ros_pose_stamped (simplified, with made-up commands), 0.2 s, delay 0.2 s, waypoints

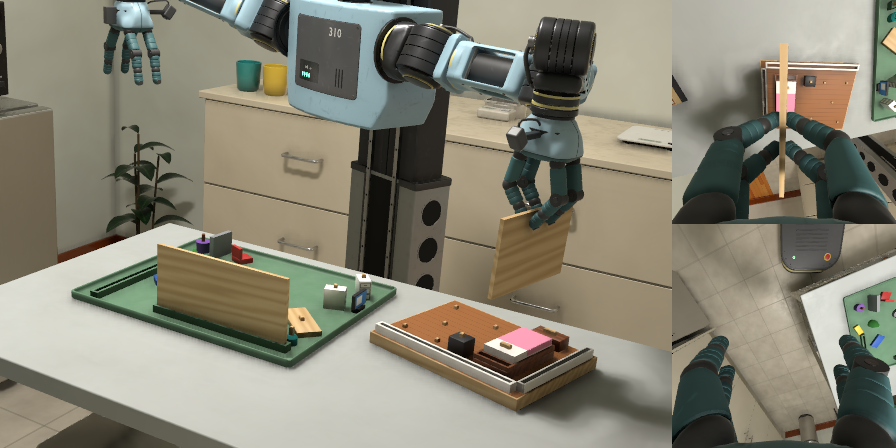R 432 -195 295, 0 0 -100, 0 100 0, 112, tips 19 -66 131, 19 66 131, -19 66 131, -19 -66 131. L 297 688 237, 1 -2 -100, 12 -99 2, 0, tips 19 7 130, 19 -9 131, -19 -9 130, -19 6 131. Base. Camera 1240 1401 577, -61 -73 -31, -78 63 6
right_pose: {position: {x: 0.4318, y: -0.1954, z: 0.2945}, orientation: {x: 0.000, y: -1.000, z: 0.000, w: 0.001}}
right_gripper: {position: 0.1117}
right_thumb: {thumb_x: 0.0186, thumb_y: -0.0659, thumb_z: 0.1312}
right_index: {index_x: 0.0186, index_y: 0.0657, index_z: 0.1312}
right_middle: {middle_x: -0.0186, middle_y: 0.0657, middle_z: 0.1312}
right_ring: {ring_x: -0.0186, ring_y: -0.0657, ring_z: 0.1312}
left_pose: {position: {x: 0.2974, y: 0.6885, z: 0.2375}, orientation: {x: 0.998, y: 0.059, z: 0.004, w: 0.011}}
left_gripper: {position: 0.0000}
left_thumb: {thumb_x: 0.0186, thumb_y: 0.0066, thumb_z: 0.1299}
left_index: {index_x: 0.0186, index_y: -0.0087, index_z: 0.1306}
left_middle: {middle_x: -0.0186, middle_y: -0.0090, middle_z: 0.1304}
left_ring: {ring_x: -0.0186, ring_y: 0.0063, ring_z: 0.1307}
base: {forward: 0.0000, left: 0.0000, turn_left: 0.000}

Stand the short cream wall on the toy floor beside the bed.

right_pose: {position: {x: 0.4319, y: -0.1955, z: 0.2945}, orientation: {x: 0.000, y: -1.000, z: 0.000, w: 0.001}}
left_pose: {position: {x: 0.2738, y: 0.7321, z: 0.1863}, orientation: {x: 0.996, y: 0.084, z: 0.002, w: 0.005}}
left_thumb: {thumb_x: 0.0186, thumb_y: -0.0155, thumb_z: 0.1160}
left_index: {index_x: 0.0186, index_y: 0.0273, index_z: 0.1033}
left_middle: {middle_x: -0.0186, middle_y: 0.0261, middle_z: 0.1040}
left_ring: {ring_x: -0.0186, ring_y: -0.0278, ring_z: 0.1034}
base: {forward: -0.0001, left: 0.0004, turn_left: 0.000}
